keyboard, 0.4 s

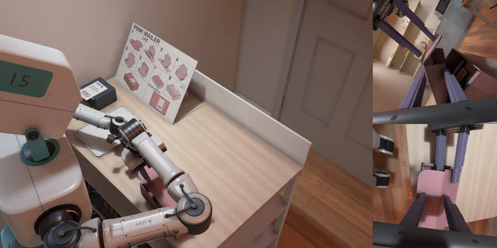R -99 1088 834, 20 97 14, 80 -24 55, 46. L -94 1143 902, 65 9 -76, -51 79 -34, 44. Base. Camera 1274, 0 71 70, 100 0 0

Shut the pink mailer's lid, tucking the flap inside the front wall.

L> z36
